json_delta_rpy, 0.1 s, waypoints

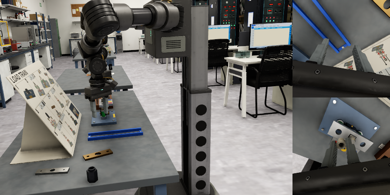R 396 35 915, 0 -1 -100, 69 -72 1, 20. L 405 291 888, 0 -1 -100, 75 66 -1, 54. Base. Camera 351 1436 1242, -13 -96 -25, -99 14 -5

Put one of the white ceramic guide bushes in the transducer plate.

{"right": {"position": {"x": 6.0, "y": 9.1, "z": -16.8}, "rotation": {"roll": 0.3, "pitch": -0.4, "yaw": 2.5}, "grip": 0.00}, "left": {"position": {"x": 3.1, "y": 55.3, "z": -6.2}, "rotation": {"roll": 0.2, "pitch": -0.2, "yaw": 9.0}}, "base": {"forward": 0.0, "left": 0.0, "turn_left": -0.1}}
